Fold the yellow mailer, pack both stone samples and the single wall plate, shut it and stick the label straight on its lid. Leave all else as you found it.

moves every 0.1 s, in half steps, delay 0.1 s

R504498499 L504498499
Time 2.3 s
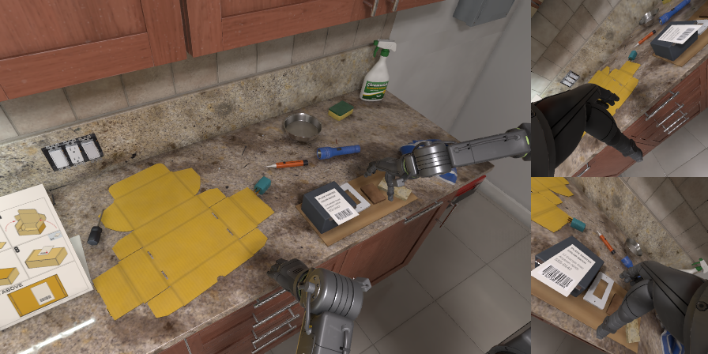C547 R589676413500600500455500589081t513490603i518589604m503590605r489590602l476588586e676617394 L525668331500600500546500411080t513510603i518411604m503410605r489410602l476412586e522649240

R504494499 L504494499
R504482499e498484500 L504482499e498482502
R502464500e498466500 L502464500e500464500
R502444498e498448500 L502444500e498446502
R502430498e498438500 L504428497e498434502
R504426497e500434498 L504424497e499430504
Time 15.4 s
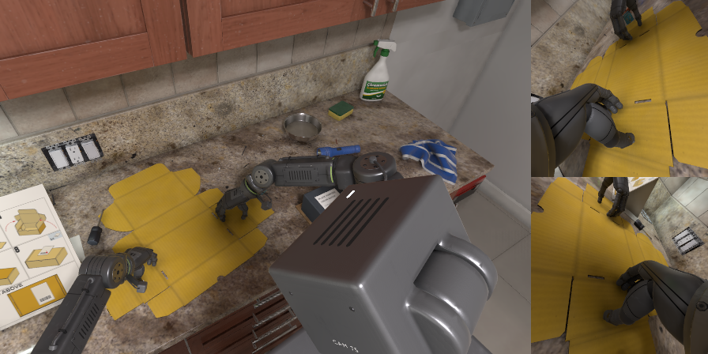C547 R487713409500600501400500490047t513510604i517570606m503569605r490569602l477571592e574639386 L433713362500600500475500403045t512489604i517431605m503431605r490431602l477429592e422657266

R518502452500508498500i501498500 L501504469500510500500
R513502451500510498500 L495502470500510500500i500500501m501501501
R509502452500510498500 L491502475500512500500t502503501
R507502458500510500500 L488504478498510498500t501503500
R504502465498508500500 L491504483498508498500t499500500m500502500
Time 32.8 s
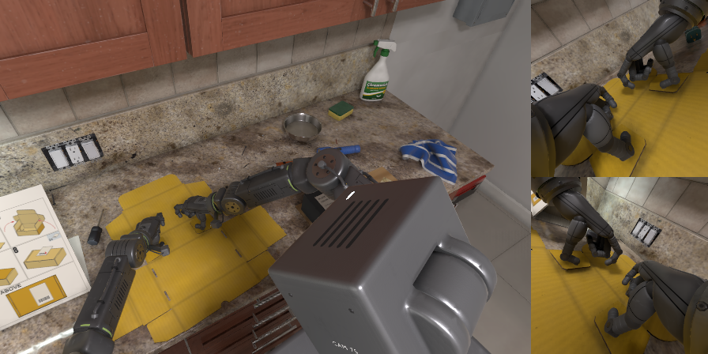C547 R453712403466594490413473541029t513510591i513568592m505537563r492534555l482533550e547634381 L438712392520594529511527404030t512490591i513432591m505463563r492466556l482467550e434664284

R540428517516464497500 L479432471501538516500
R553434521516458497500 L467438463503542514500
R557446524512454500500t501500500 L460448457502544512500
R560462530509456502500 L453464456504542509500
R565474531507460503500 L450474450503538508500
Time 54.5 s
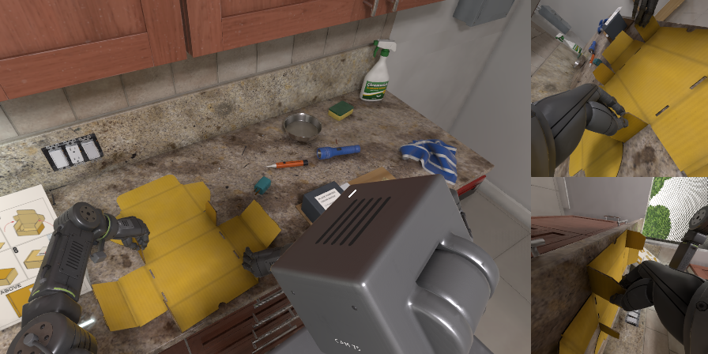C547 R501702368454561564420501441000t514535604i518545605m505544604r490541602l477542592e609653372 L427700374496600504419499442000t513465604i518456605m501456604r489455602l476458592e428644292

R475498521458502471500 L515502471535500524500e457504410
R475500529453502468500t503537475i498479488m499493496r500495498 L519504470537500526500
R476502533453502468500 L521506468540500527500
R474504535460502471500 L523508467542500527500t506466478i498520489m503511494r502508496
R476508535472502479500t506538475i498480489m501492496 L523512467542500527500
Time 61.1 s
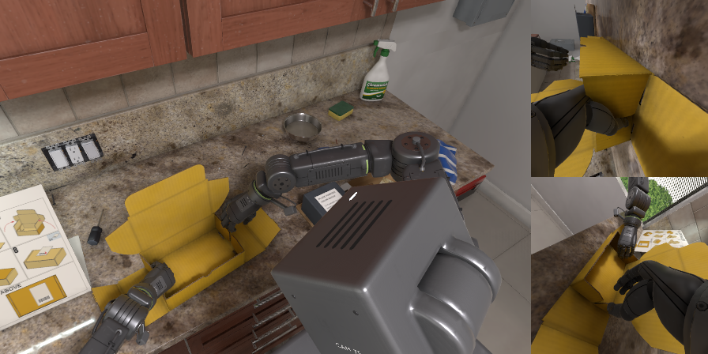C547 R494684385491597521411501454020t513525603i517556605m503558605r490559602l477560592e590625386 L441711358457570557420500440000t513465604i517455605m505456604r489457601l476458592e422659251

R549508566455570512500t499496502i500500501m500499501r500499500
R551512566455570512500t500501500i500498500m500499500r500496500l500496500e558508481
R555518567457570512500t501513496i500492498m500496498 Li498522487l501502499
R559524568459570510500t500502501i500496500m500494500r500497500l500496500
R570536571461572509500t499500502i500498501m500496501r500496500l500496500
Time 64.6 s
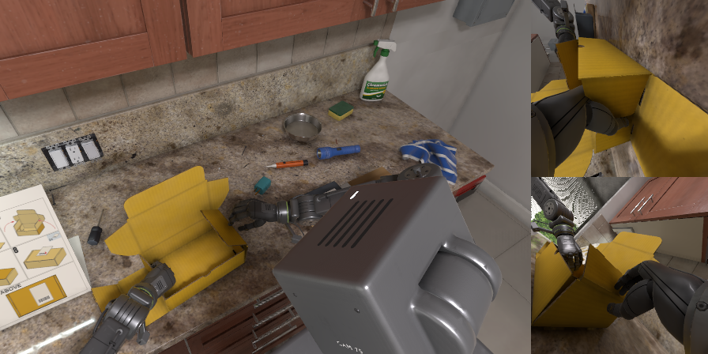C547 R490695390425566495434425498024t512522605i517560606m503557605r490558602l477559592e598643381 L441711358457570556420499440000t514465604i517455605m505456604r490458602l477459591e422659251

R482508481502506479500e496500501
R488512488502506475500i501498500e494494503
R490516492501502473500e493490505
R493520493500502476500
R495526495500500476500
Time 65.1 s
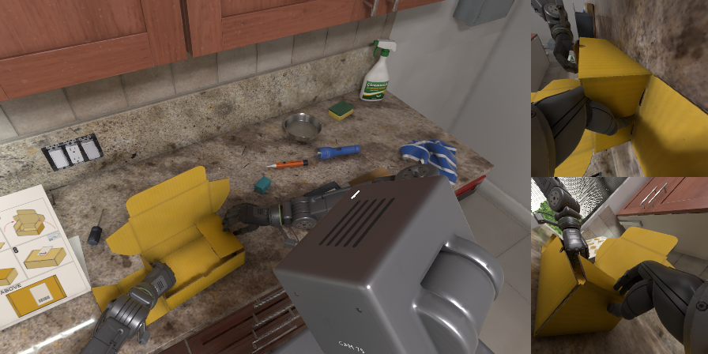C547 R487697387433574499426433498024t512522605i518558606m503558605r490558602l477559592e597643381 L441711358456570556420499439000t514465604i517455605m505456604r490457602l477459591e422659251

R493528495500500478500i500498499
R493530495498500480500m500496501
Ri499497499m500494501r500499501
Rm500492500
Rm500491499r500496502
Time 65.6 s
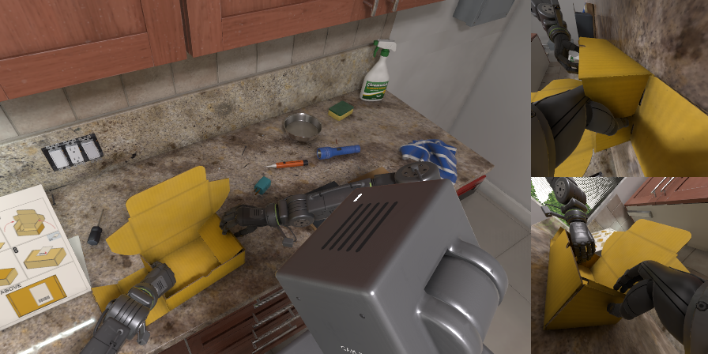C547 R487699386442581500419442498025t512522605i518557605m503562607r490561601l477559592e595642382 L441711358456570556421499439000t513465604i517455605m505456604r490457602l476459591e422659251

R496518501i500501500m500491498r500495501
Rm501491497r499494501
Li498523486r500503499
R496518501497500494500m500491497r499493501
Rm500491497
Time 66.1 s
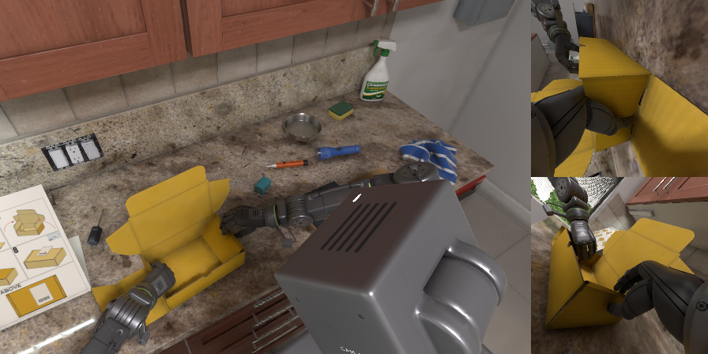C547 R487699386442582500418442497024t512522605i518557605m504559607r490560602l477559592e595642382 L441711358456570556421499439000t513465604i517456605m505456604r490457602l476459591e422659251

Rr500493501
Rm500492496r500493501
Rm500492496
Rt501500499r500493501
hold
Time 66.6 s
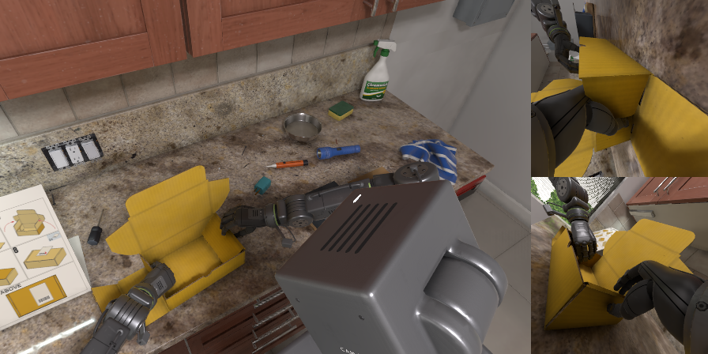C547 R486699386442582501418442497023t512521605i518557605m504557605r489559602l477559592e595642382 L441711358456570556421499439000t513466604i518456605m505456604r489457602l476459591e422659251

Rr500493500
Lt507467480r501504498l502503499
Rm500497499r500494499l500498500
R497512507496490499500t500505500i500498500m500498500r500496499l500495500
R498498513495472505500t501507499i500497500m500499500r500497499e446432528
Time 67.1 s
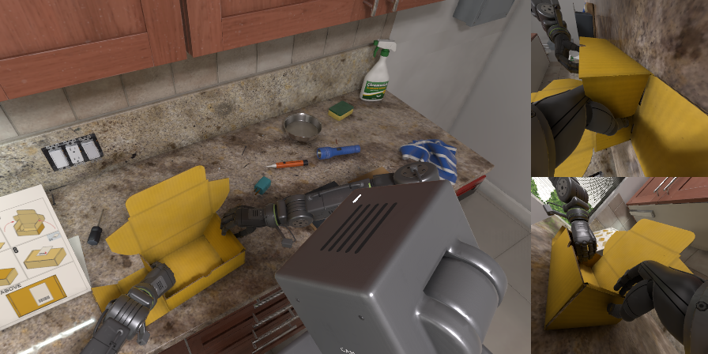C547 R487699386442582500418442497023t513521604i518557605m504556605r489559602l476558592e595642382 L441711358456570556421499439000t514466604i518456605m505456604r490458602l477459591e422659251

R499486518495452507500r500498500
R493482518496436499500r500499500e398412529
R488484510501428486500t500505499i500498499m500497499l500498500e388424520
R487492504507432470500t500503500m500497500r500499500e390444512
R486504501515442459500t500501500i500499500e403454503
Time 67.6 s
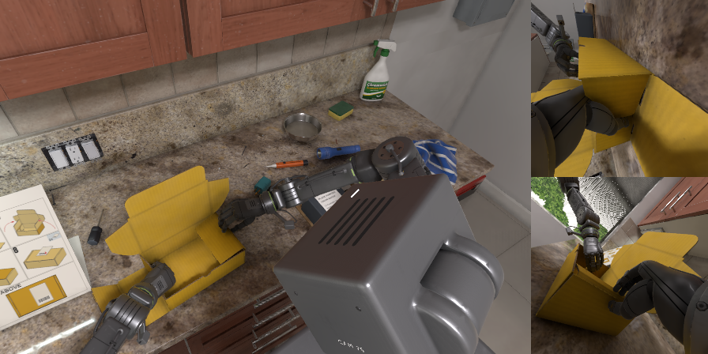C547 R485697388446582479425442467015t513526604i518553604m504555605r489557602l476553592e578628388 L441711358456570557420499439000t514466604i518456605m505457604r490458601l477459591e422659251

R486514499525456449500i500501500m500499500l501499500e412452498
R487522496536470443500t500503499i500500501e424450496
R489528496554486451500t499502499e446440494
R493532495572498469500t500503499i500498499l500499500
R499536494585504497500t500502500i500497499
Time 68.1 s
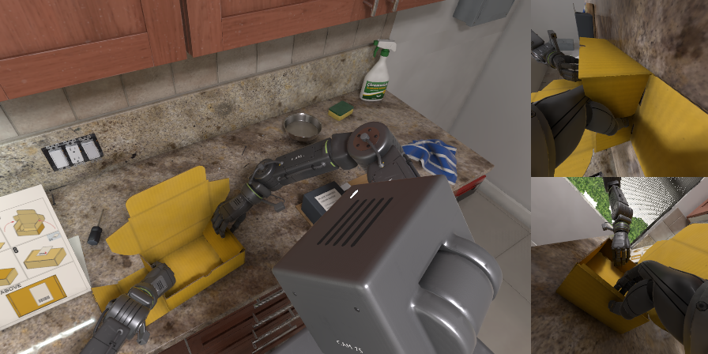C547 R484701388477597489421475444016t513526603i518555605m504555605r489556602l477552592e566620387 L441711358456570556420499439000t514466604i518456605m505457604r490458601l477459591e422659251

R504538491591504520500i500498499
R506536489583502534500t500505499i500497499m500499500r500499500
R508532490572500538500
R509522494551498533500t501503499
R510514498533496526500t502507498i500492498m500497499r500499500
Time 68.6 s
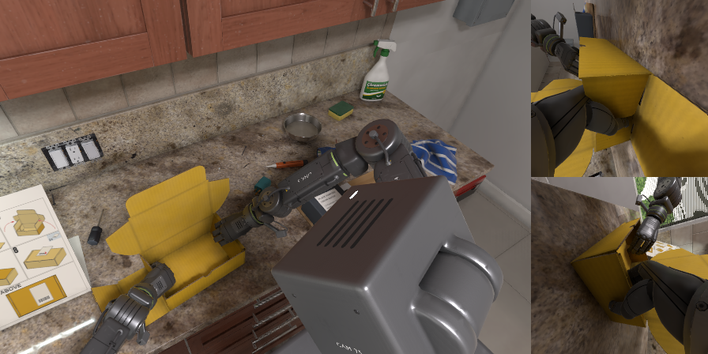C547 R484707388463583542422496438017t512526604i518556605m504555605r489555602l477551592e573621388 L441711358456570556421499439000t514466604i518456605m505457604r490458602l477459591e422659251

R511508502t503511497i500490498m500496499r500498500
Rt503512496i500489497
Rt503512497i499487497m500495499r500498500
R505508503t502512496i499486496m500494498r500498499
R505510503t502513496i500485496m500493498r500498499
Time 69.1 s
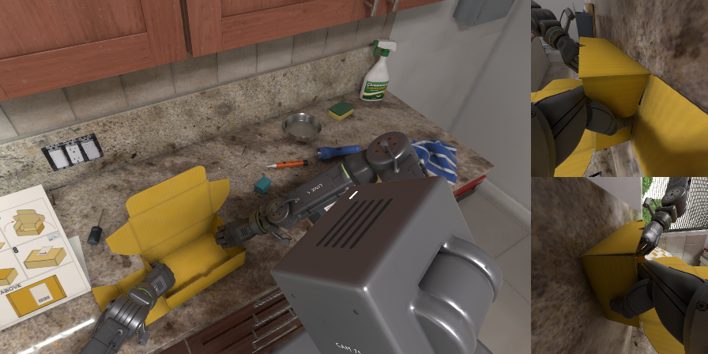C547 R485707388456576548423496436016t512528603i517557605m503556606r489553602l477551592e578627388 L441711358456570556421499439000t514466604i518456605m505457604r490458602l477459591e422659251

R503514504t503514495i500484495m500493497r500498499
R505518503t503515494
R505522503t504516494i500483495m501493497 Lt506467481m499506497l500502499
R505524503t504518493m501493497
R505528505t504520492i500485496r501498500
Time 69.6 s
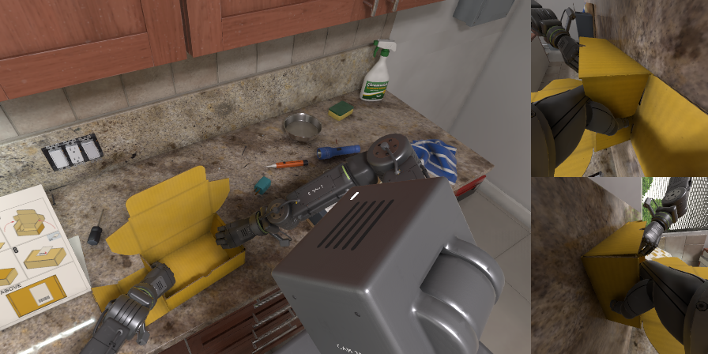C547 R484707388456576548423495436015t511528603i517557605m503555605r489553601l477551592e578628388 L441711358456570556421499439000t513466604i518456605m504457604r490458602l477459591e422659251

R505530505
R505530505t505522490i500484495m500492497 Lt507467480m500505498l501502499
R503528506
R501526506499502496500t507523489i501482494m501491497r500496499
R500522502502506491500
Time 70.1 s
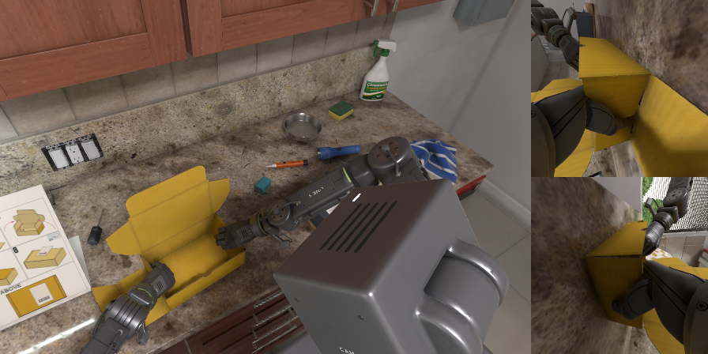C547 R485708387455575548423495437015t508529602i515557605m502556605r489553602l477551592e579630387 L441711357456570556421499439000t513466604i518456605m503457604r490458602l477459591e422659252

R501518504506510487500t507525489i502481494m501490497
R501516506t507526488i502481494
R503516506502508489500t508527487i501480494r501496499
R503518506t507529486i500480493m501490497
hold
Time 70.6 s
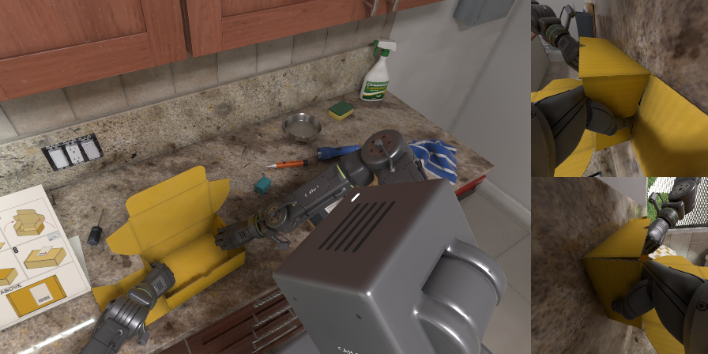C547 R485708387461575552420500440015t509528603i516557605m503555605r490552602l477551592e574625388 L441711357456570556421499439000t513466604i518456605m503457604r490458602l477459591e422659251

Rt508530484i501479492m501489496r500496499
hold
R503516506498500498500t508532483i500478492r500495499
R505510505492492503500t508533482i499478492m501489496
R507502507489486508500
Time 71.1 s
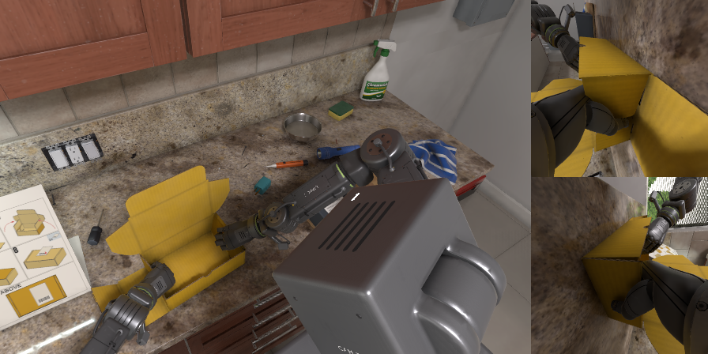C547 R485708387460576552420499440013t509529603i517555605m503553604r489551602l477551592e575625388 L441711358456570556421499439000t513466604i518456605m503457604r490458602l477459591e422659251

R507498507489486508500t508533481r501495498
R505498505t507532482r501495498
R502496502496496503500t507530483i498482493m500490497r501494498l500497499 Lt506468481
R500496500
Rt506526486i498485494m501492497r500495498
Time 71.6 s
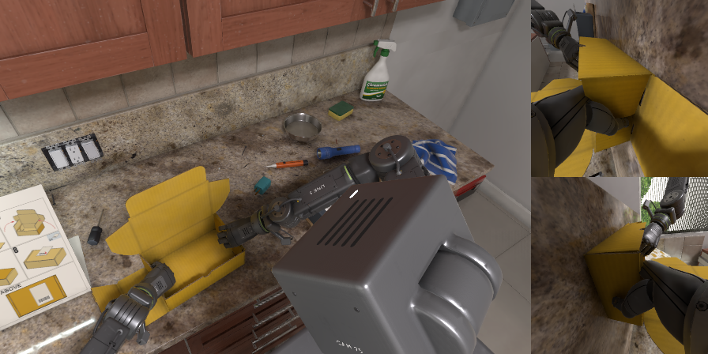C547 R485708388455576546424494435003t511533602i518549604m503550604r490550602l477551592e580629387 L441711358456570556420499439000t514466604i518456605m503457604r490458602l477459591e422659251

Rt506528484i499484493m501491496l501498500
Rt506530482i500483492r500495498
hold
Rl501497499
hold
hold
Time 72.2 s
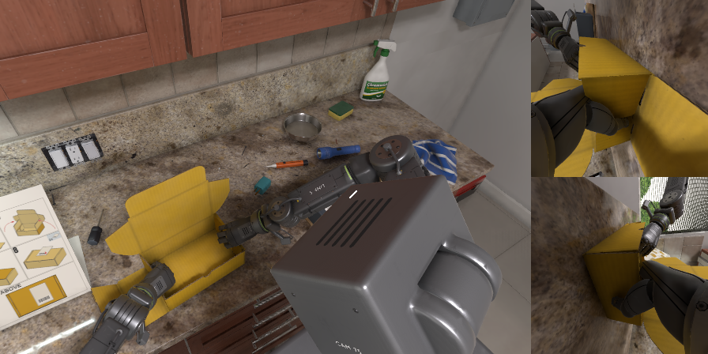C547 R485707388454576546424494435003t512533602i522548604m503549604r490550602l478550592e580629387 L441711358456570556420499439000t514466604i518456605m503457605r490458602l477459591e422659251

R502508500
R502514500
R502520500
R502524500i494483491r501495498 Lt505468481i497523486m501506497l499502499
R502528500
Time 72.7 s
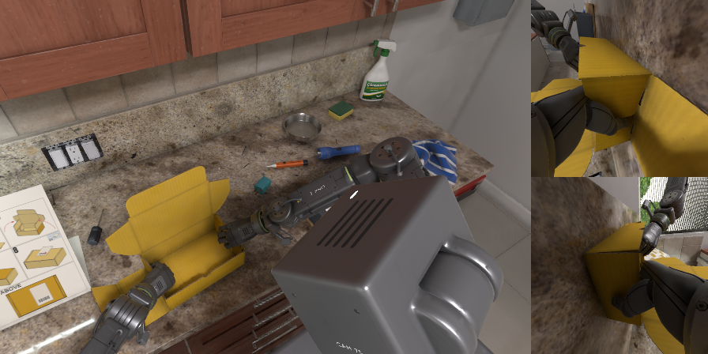C547 R485708388454576546424493435003t511533602i522548604m503549604r490549601l478550592e581630387 L441711358456570556421499439000t513466604i518456605m503457605r490458602l477459591e422659251

R502530500t507531481i496483492r500496499l500498500
R500530502
hold
R499528504
R498526502502498502500
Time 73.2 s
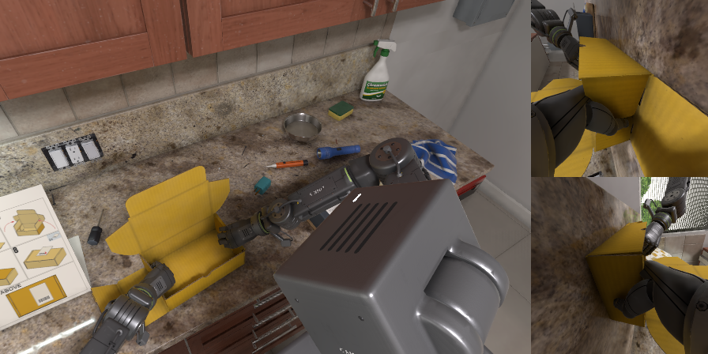C547 R485709388456577546423494436003t507533601i513549604m503549604r489550602l476550592e580630387 L440711357456570556421499439000t513466604i518456605m503457605r490458602l476459591e422659252

R496520501508504497500
R496514501510510490500e454466504
R496514501512510490500e450468503
Re468478502
hold
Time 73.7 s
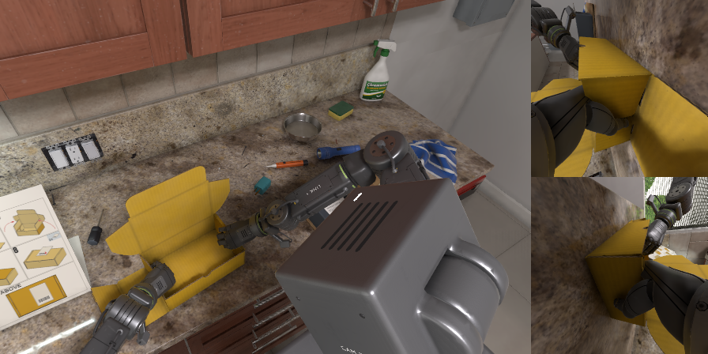C547 R485709388460577550421499439003t507533601i514549604m503549604r489550602l476550592e575625388 L441711358456570556421499439000t513466604i518456605m503457605r490458602l476459591e422659251

hold
hold
R499512504500502500500
L496510499t504475488i498519490m501505498r500502499
L497498494500500498500t501491497i499507497m500502499r500501500l500501500
L499488492497500496500t500501500i500499500m500499500r500499500l500499500
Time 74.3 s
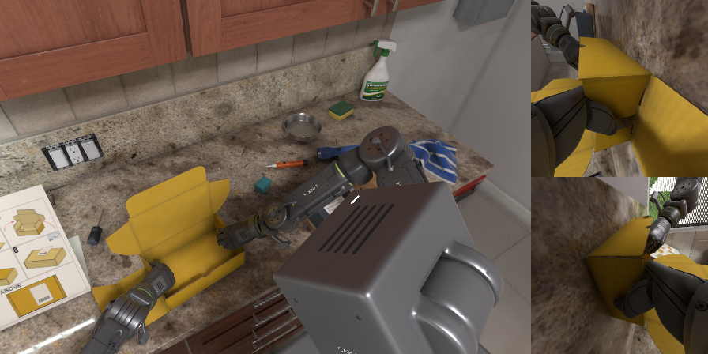C547 R485709388462576552420501440003t507533601i514549604m503549604r489550602l477550592e573623388 L441711358456570556421499439000t513466604i518456605m503457605r490458602l476459591e422659251

L499486494t500501500r500499500l500498500
L499484496t500498499l500500499
L500466498t500499499l500499500e489474498
L498440498t500501499i500497500m500497500r500497500l500498500e485464497
L497404496500500498500t500507499i500491500m500491500r500491500l500490500
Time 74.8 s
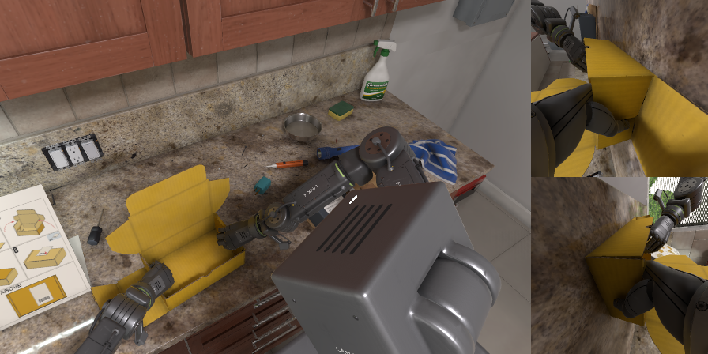C547 R485709388462576552420501440003t507533602i514549604m503549604r489550602l477550592e573623388 L441708356457572555421500439001t513469605i518454605m503455605r489456602l476457591e421657251

L494382491499500496500t500503500i500496500m500496500r500494500l500493500
L482380479492498481500t500507500i500493500m500493500r500492500l500491500
L468396467483494464500t500503500i500496500l500493501
L450432458476490445500t500505500i500494500m501494500r500494500l500492501
L438466452469486432500t500502500i500498500m501498500r500498500l500496500
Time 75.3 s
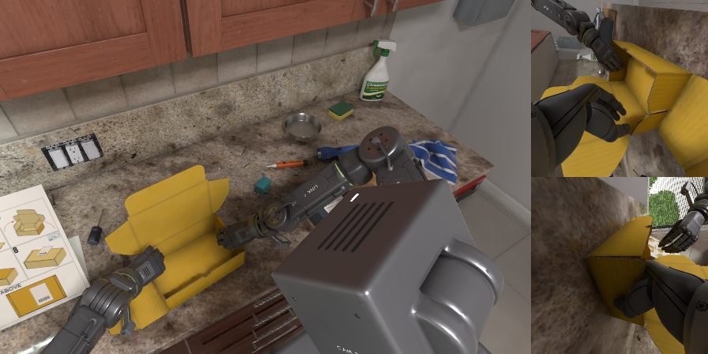C547 R485709388462576552420501440003t507533602i514549604m503549604r489550602l477550592e573623388 L438689354462576553421503438017t513475604i518446605m503446605r489446602l476446591e416645247

L432490451468484425500r500499500
L428502452467484421500t500498500i500502500m500502500r500502500l500503500
L426508451469484420500t500496500i500501500m500500501
L421514445471484420500t501487497i499506499m500502500r500504500l500504500
L411528437480484424500t500498500i500504500m500504500r500504500l500504500
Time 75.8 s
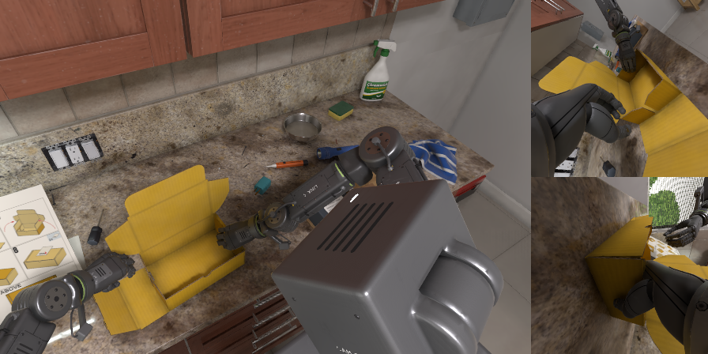C547 R485709388462576552420501440003t507533602i514549604m503549604r489550602l477550592e573623388 L427686344498595532434523428018t513476604i518445605m503445605r489445602l477444592e415639242

L402546429491482430500t500499501i500504500m500505500r500505500l500506500
L399566425503480440500t499502502i500503501m500505500r500505500l500505500
L406582432511478449500t500499501i500504500m500505500r500505500l500506500
L448600461513480459500t500496500i500505500m500505500r500505500l500506500e530582517
L493612495510482468500t500495500i500505500m500505500r500505500l500505500e540598531
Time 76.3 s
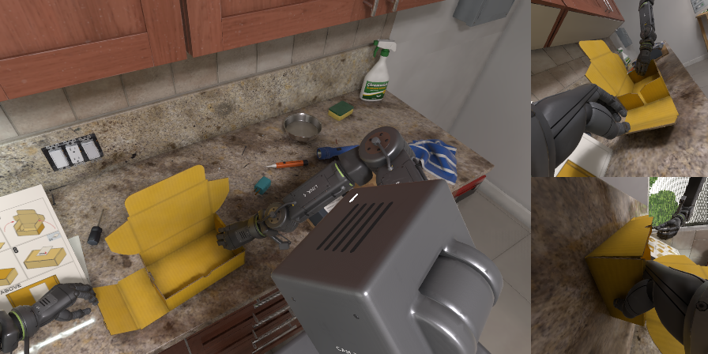C547 R485709388462576552420501440003t507533602i514549604m503549604r489550602l477550592e573623388 L410695330537588529458544420008t513471604i518451605m503451605r489452602l476451592e417646240

L528600519506488479500t500495500i500505500m500505500r500504500e540588531
L542574531504492487500t500496500i500505500m500504500e535568526
L545542533t500496499i500503499m500501499e525546514
L542520531t501486495i499509497m500504498
L538508528t503473486i498515493m500507496
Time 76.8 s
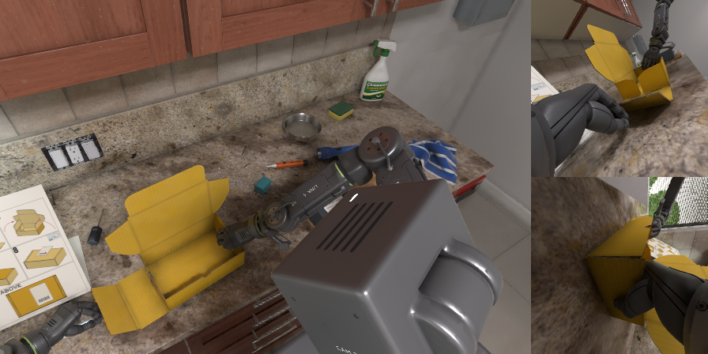C547 R485709388462576552420501440003t507533602i514549604m503549604r489550602l477550592e573623388 L412711332548580537472553420000t513466605i518457606m504458605r489457602l477456592e424661245

L533504524t502481491i499512495m500505498
L526498522t502492497i499507497m501502499
L521496516502500498500t501500500i498502499m501500500
L516488509t501503501i499500500m500498501r500498500l500498500
L511482502t500505501i500499500m500497501r500497500l500497500
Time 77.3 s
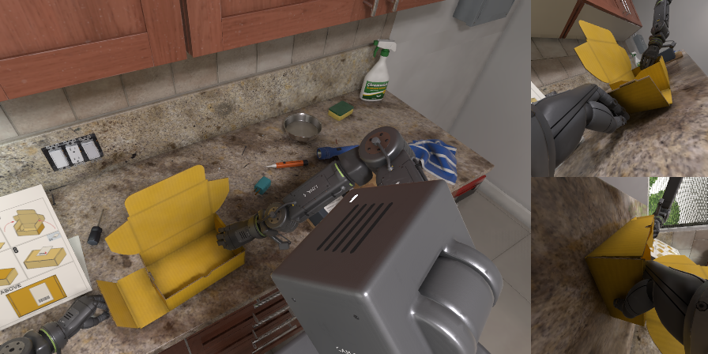C547 R485709388462576552420501440003t507533602i514549604m503549604r489550602l477550592e573623388 L418712337548579537473554420000t512461603i519457606m503459604r489458602l477456592e425664245

L510474498504498499500t500512501i500491500m500491501r500492500l500492500
L509466496506496501500t500517501i500488500m500488500r500489500l500490500
L516456501511492504500i500487500m500488500
L524448510517490505500m500487500r500492500l500493500
L534448520523488506500i500494500m500494500l500495500e516510463
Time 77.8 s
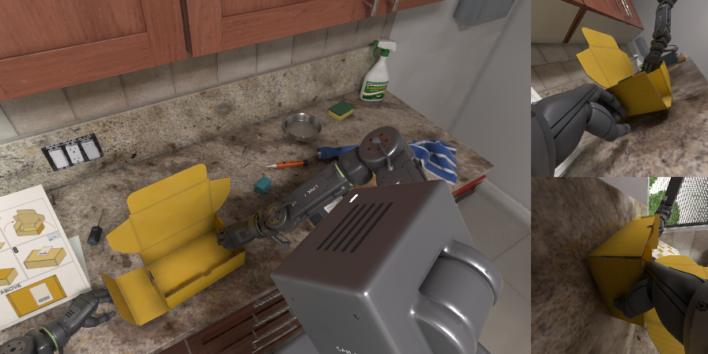C547 R485709388462576552420501440003t508533602i514549604m503549604r489549602l477549592e573623388 L420707336547578540474556421017t512477604i519447605m503447605r489447602l477446592e425662241

L542450529529488505500t501500500i499495500m500499500e529530468
Rr501496499l500498499 L549458536532486506500i499495500e536544477
L556466539532484506500i499494500
L558476540530482509500i499494501m500501500
L560484542526482509500
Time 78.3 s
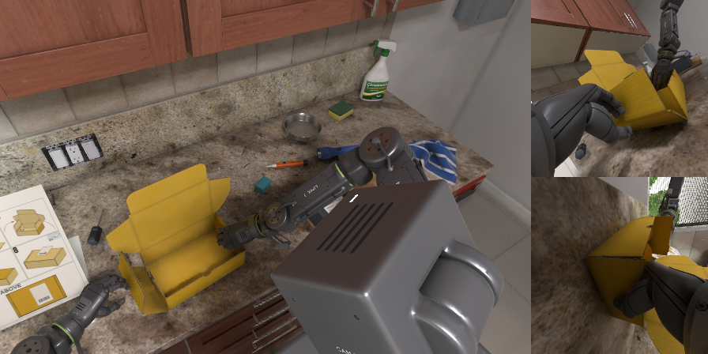C547 R485709388462576553420501440003t508533602i514548604m503549604r489549602l477549591e573624388 L427697342540572557478568430023t513479604i517444604m503442605r489442602l477441592e429667235

L558492540521484514500
L554498539515484518500
L547502532505486515500i501499501
L537504526496486511500
L528508519487490508500i501501501
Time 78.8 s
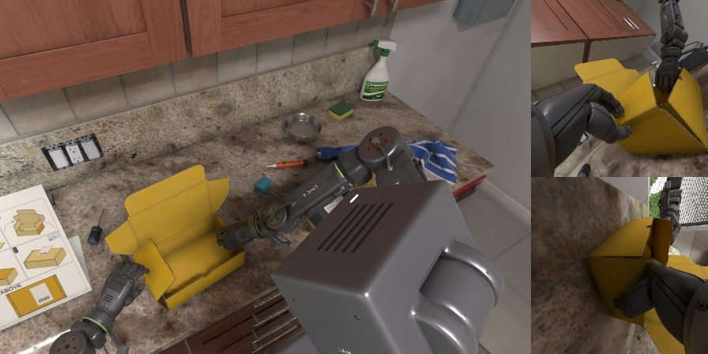C547 R485709388462576553420501441003t507533602i514548604m503549604r489549602l477549591e573623388 L438695349527566570479575438025t513479604i517440605m503443605r489442602l477441592e435674235

L519510515483492507500i501502500
L512512510479494508500i501503500
L507514505477496508500i500503499
L505520503477498506500i500503499
L505526503477500506500
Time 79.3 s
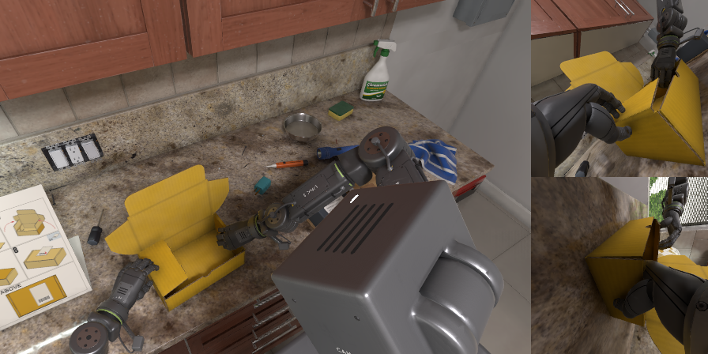C547 R485709388462576553420501441003t507533602i514548604m503549604r490549602l477549591e573623388 L441697352519574564479567429024t512479604i518441606m503442605r489442602l477441592e429667236

L505528505479500506500i500502500
Rr501495498l502498500 L503528506483502505500t501497500i500502500m501501501r500502500l500504500
L501526504486502503500t501493498i500504499m500503499r501500500
Lt501493499r500500501
Lm500504499r500500501
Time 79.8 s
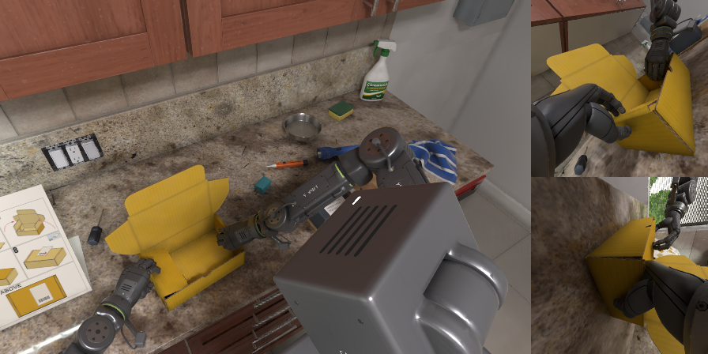C547 R485709388462576553420501441003t507533602i514548604m503549604r490549602l477549592e573624388 L442699352515581556476558422022t511476604i518444605m503438606r490438601l477444592e422657240

L499518506493500497500r500500501l500501500
hold
hold
Lr500500501
hold
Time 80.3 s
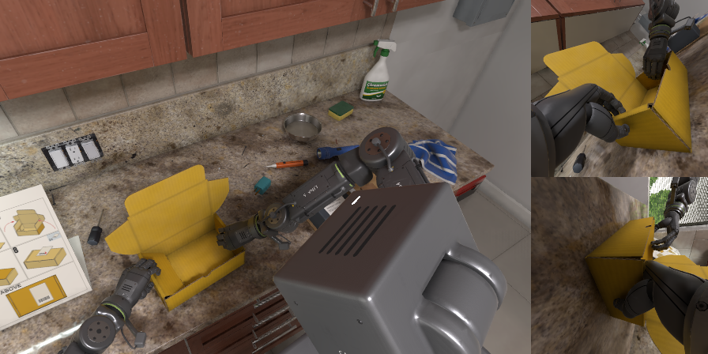C547 R485709388462576553420501441003t507533602i514548604m503549604r490549602l478549592e573624388 L442699351515582555476557422020t511474604i518445605m503438606r490436601l477445592e421656240

Li499502500
Lt502498500i499501500
L501514506
Lt502500500m500503499
L497508507497508496500t502501500i501500500r499500501e509516504
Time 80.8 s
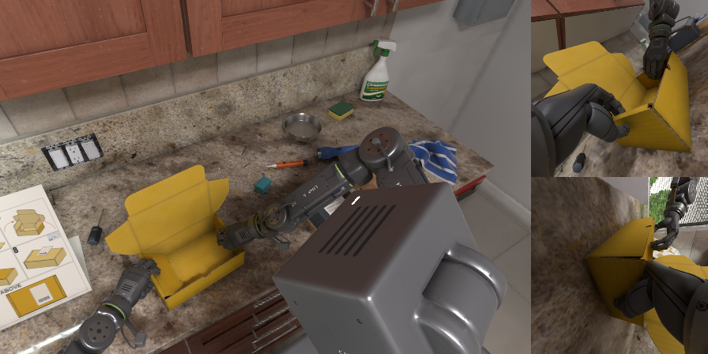C547 R485709388462576553420501441003t507533602i514548604m503549604r490549602l478549592e573623388 L442700351515582555476557421020t511474604i517445605m504438606r490436601l477445592e421656240

Rt511531481r500495498l500498499 L491494508503530495500e522542508
L485482509507552495500t502500500e525550526
L486478513504568497500t502495499i499502499
L491480518494572503500r500501500
L498490521482566513500t500494499m500502500r500502500
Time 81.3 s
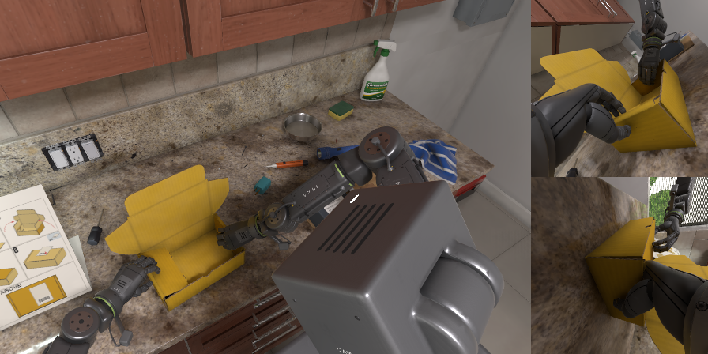C547 R485709388462576553420501441003t508533602i514548604m503549604r489549602l477549592e573623388 L441698352527581552461558428022t512476604i518444605m504440605r489436602l477445592e424661243

L504500520470556524500i500502500m500502500
L505512517460542538500
L507520515458528550500r500502500
L508528513469514567500t499495499
L507536507490502577500e480456512
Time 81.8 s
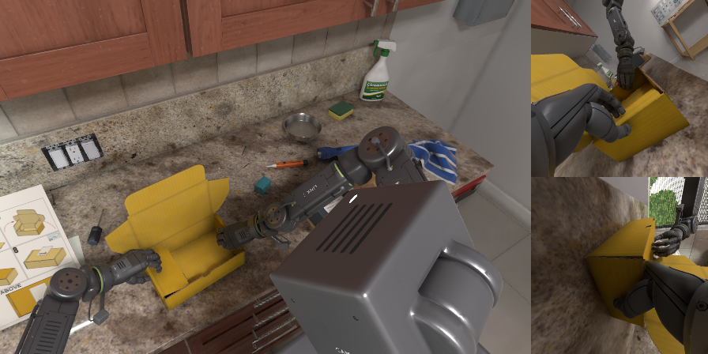C547 R485709388462576553420501441003t508533602i514548604m503549604r489549602l477549592e573623388 L441699355524594523428533439019t512475604i518445605m504443605r489438602l477445592e421655261

L508540501519496584500r500502500
L507542495543496582500t500494499i500503500
L510540490557500569500t500493498i500505499m500502500r500502499l500501500
L510532490559504554500t500492498i500507498r500502499l500502500
L508522490549508534500t501491497i500507498m500503499
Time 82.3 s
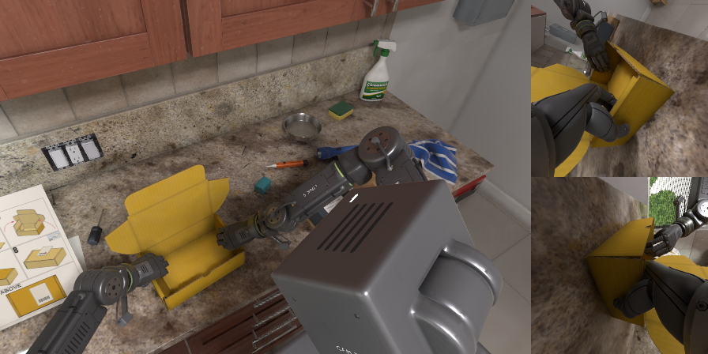C547 R485709388462576553420501440003t508533602i514548604m503549604r489549602l477549592e573623388 L440706355478591534421504439017t511473603i518445605m504443605r489441602l477446592e418652256

L506514491534510520500t502491497
L502510491522508508500t503489497i500506499m500502499
L501506496511506502500t504488497
L502502498t504487496i500508498m500502500r500501500
Lt505486495i499510497l500501500
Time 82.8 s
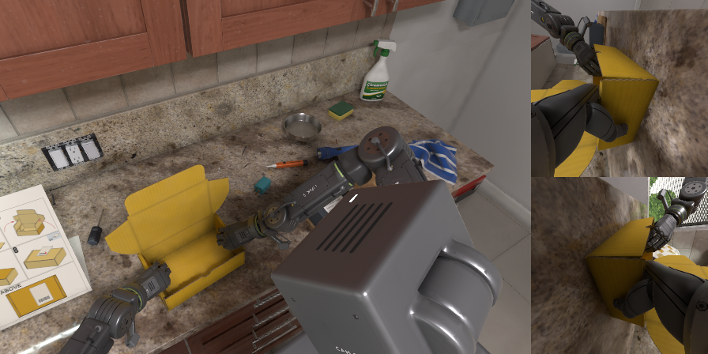C547 R485709388462576553420501440003t508533602i514548604m503549604r489549602l477549592e573623388 L440707354467576556418506443013t509472603i518446605m504446604r489442601l477447592e419654249

L502500500t505485495i499511497m500503500l500502500
Lt505483494m500503499r500501500
Lt505482494i500511497m500503499
L502502500t505480493m500503499r500501500l500501500
L502508500t505480492i500512496m500504499r500502500l500501500
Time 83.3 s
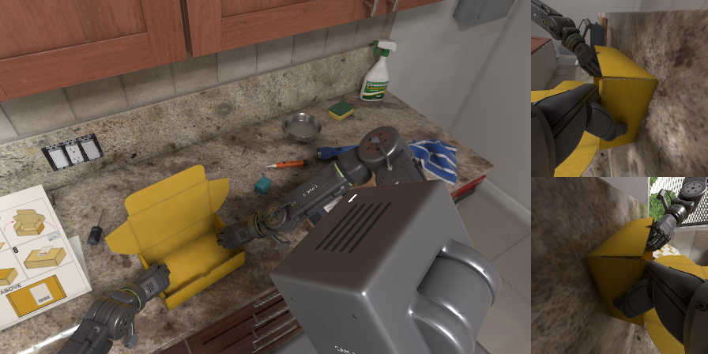C547 R485709388462576553420501440003t508533602i514548604m503549604r489549602l477549592e573623388 L440707354468576557417507444009t510470603i517449605m504448604r489444601l477449592e419654249

L502514500t506478491i500512496m500505499l500502500
L502520502t506478490m500504499r500502500
L504526501t507477490i499510496r500502500
L502528502t507476489i499511496m500503499r500502500l501502499
L502530502t507475488i499512494m500504498r500502500
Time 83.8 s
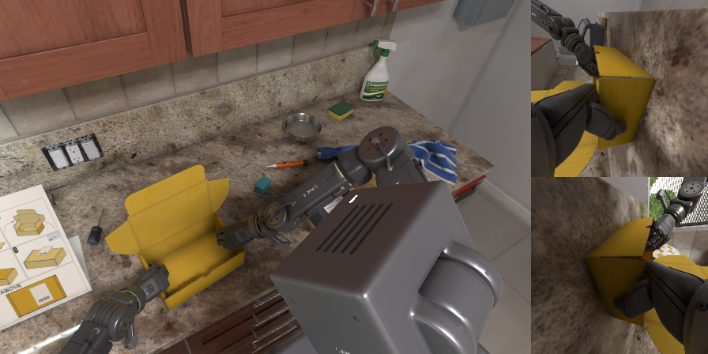C547 R485709388462576553420501441003t508533602i514548604m503549604r489549602l477549592e573623388 L440708354468575557417507444004t508469603i517452604m503451604r489446601l476450592e419654249

Li499513494r500502500
L502528502t509474487r500502500
Lt510473486i500514494m501505498r500503499
L503524504496500503500t510472486
L505518505491494508500t511471485i501515494r500502500
